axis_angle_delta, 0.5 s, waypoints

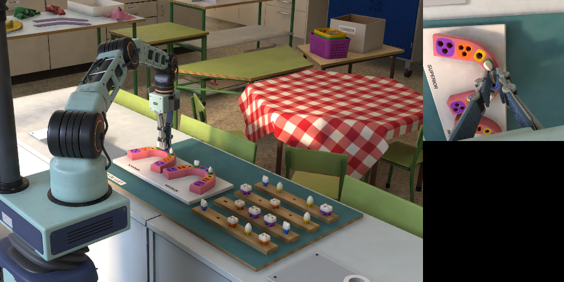R 592 390 78, 0 0 -100, 98 20 0, 13. Base. Camera -650 -1184 882, 63 68 -37, 74 -67 2

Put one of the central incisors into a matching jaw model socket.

position: 0.0 0.0 -0.1; gripper: 2.8
base: 0.0 0.0 0.0
